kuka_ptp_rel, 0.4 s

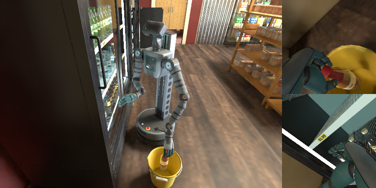R joints 12 5 -62 97 -69 -59 166, 459 94 722, 73 68 -6, 68 -74 0, 93, tips 15 -7 124, 21 100 126, 4 100 125, -13 100 122, -27 97 106. L joints 5 43 -45 55 -10 -27 102, 338 427 359, 0 0 -100, -75 -66 0, 33, tips 16 -25 125, 22 -73 126, 3 -72 125, -12 -66 121, -27 -67 109. Torso joints 523. Camera 990 876 1411, -55 -63 -54, -75 66 0

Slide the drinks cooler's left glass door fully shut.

R: PTP_REL {A1 0.05, A2 -0.03, A3 -0.19, A4 -0.28, A5 -0.17, A6 -0.09, A7 0.32}
L: PTP_REL {A1 0.18, A2 -0.18, A3 -0.18, A4 -0.39, A5 -0.17, A6 0.16, A7 0.20}
L: GRIP(18.4)
SET_torso({t1 -36.1})
